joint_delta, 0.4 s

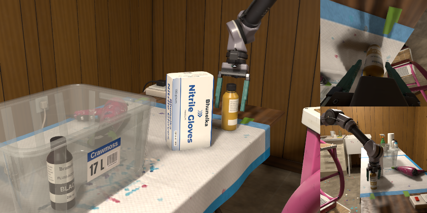R joints -12 75 -4 55 -2 78 12, 896 83 80, -28 20 -94, -57 -82 -1, 72. Camera -198 526 442, 94 -18 -30, -19 -98 0

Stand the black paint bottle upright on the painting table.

R499472498517494513498500
